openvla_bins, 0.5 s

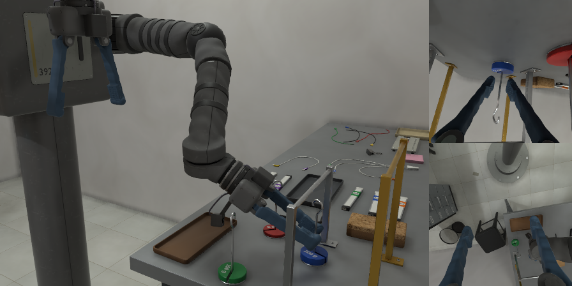R -226 -71 680, 0 96 26, 53 -22 81, 124. L 179 169 698, 80 59 -14, 34 -25 90, 26. Camera 398, 0 -96 -26

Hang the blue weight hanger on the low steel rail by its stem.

128 128 128 128 128 128 255 128 128 128 128 128 128 0
